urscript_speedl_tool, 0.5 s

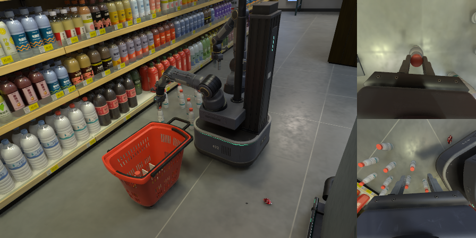R 269 716 1953, 0 100 0, 38 0 -92, 58. L -245 1004 1861, -17 98 12, 61 0 79, 31. Base. Camera 1198, -4 52 85, 100 8 0

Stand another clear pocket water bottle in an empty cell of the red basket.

speedl(in_tool([0.000, 0.000, 0.000, 0.00, 0.00, 0.00]), a=5) # right
rq_move(121) # right
speedl(in_tool([0.000, -0.001, -0.037, 0.00, 0.00, -0.01]), a=5) # left
rq_move(199) # left
set_base([0.000, 0.000, 0.000])
